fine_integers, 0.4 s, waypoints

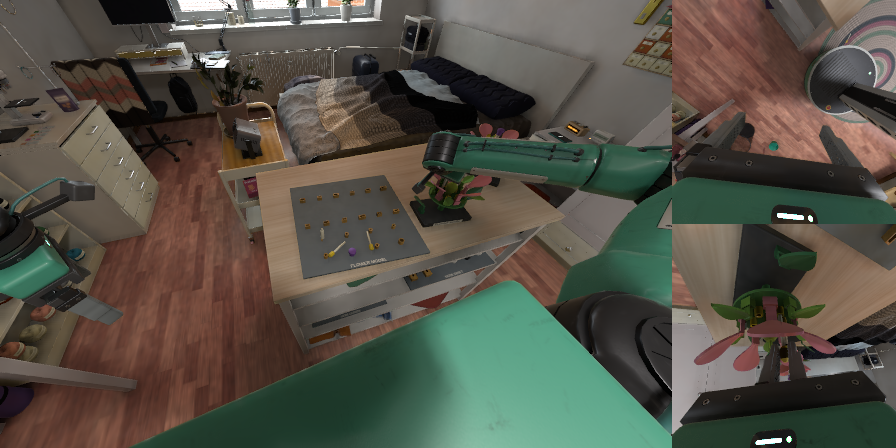R 541 -556 1011, 28 -64 -71, 91 41 0, 13. L 411 284 1103, -1 1 -100, -83 -55 0, 110. Base. Camera 136 -19 1449, 60 -24 -76, -36 -93 1
54064,-55603,101141,13221,20409,-5499,1251,41074,28448,110348,-27673,14832,117,11000,0,0,0

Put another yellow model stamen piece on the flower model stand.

54030,-55612,100868,13245,20488,-5509,0,41083,28468,110319,-27677,14832,121,11000,27,8,4
